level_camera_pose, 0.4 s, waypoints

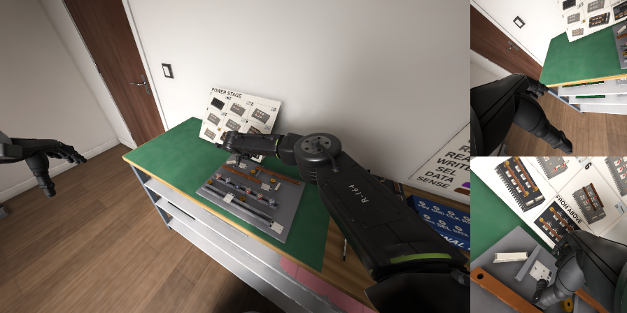R 31 507 555, 0 100 0, 50 -1 87, 30, tips 13 10 91, 13 68 92, 5 36 62, -8 33 55, -18 33 50. L -376 259 240, 0 100 0, 13 0 -99, 81, tips 13 10 103, 18 -89 104, 3 -90 105, -11 -90 102, -24 -88 86. Base. Camera 541, 0 65 76, 100 0 0
R508627389500600500550499587030t500500500i500500500m500500500r500500500l500500500 L406565310500600500513500401081t500500500i500500500m500500500r500500500l500500500 B500500500

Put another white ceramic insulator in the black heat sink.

R508630389500600500549500587021t500509499i500493499m500500499r500500499
